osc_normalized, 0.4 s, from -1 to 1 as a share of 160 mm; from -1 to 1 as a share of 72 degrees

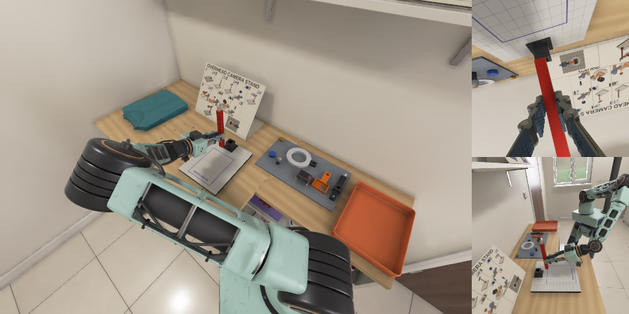R 607 170 162, 68 -64 -37, 68 73 -2, 19. Base. Camera -4 131 752, 63 -4 -78, -6 -100 0

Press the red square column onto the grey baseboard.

[0.006, 0.014, -0.062, -0.012, -0.018, 0.021, 0.99, 0.000, 0.000, 0.000]
